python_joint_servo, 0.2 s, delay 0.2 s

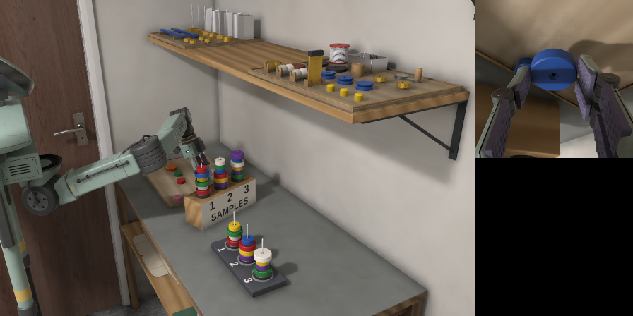R joints 32 110 -91 92 -89 94 -73, 798 83 69, 22 -25 -94, 74 67 0, 48. Torso joints 576. Base. Camera 206 -1404 822, 41 82 -39, 89 -45 -2
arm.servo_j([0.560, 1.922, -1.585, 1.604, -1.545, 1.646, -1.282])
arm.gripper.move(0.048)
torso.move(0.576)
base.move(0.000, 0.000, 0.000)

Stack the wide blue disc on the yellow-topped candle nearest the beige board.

arm.servo_j([0.864, 1.993, -1.387, 1.919, -1.428, 1.707, -1.236])
arm.gripper.move(0.039)
torso.move(0.575)
